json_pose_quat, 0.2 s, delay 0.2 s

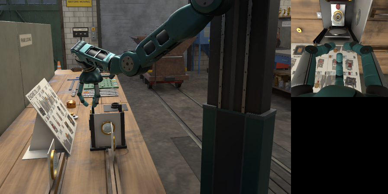R 122 -564 196, 2 -2 -100, 91 42 1, 25, tips 0 -21 153, 18 10 152, -18 11 152. Base. Camera 840 472 517, -69 -68 -23, -70 72 -1
{"arm": {"position": [0.122, -0.564, 0.196], "rotation": [0.015, 0.540, 0.842, -0.004], "gripper": 0.025, "thumb": [0.000, -0.021, 0.153], "index": [0.018, 0.010, 0.152], "middle": [-0.018, 0.011, 0.152]}, "base": [0.000, 0.000, 0.000]}

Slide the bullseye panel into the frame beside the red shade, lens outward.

{"arm": {"position": [0.199, -0.514, 0.237], "rotation": [0.008, 0.443, 0.897, -0.001], "gripper": 0.026, "thumb": [0.000, -0.022, 0.153], "index": [0.019, 0.011, 0.152], "middle": [-0.019, 0.011, 0.152]}}
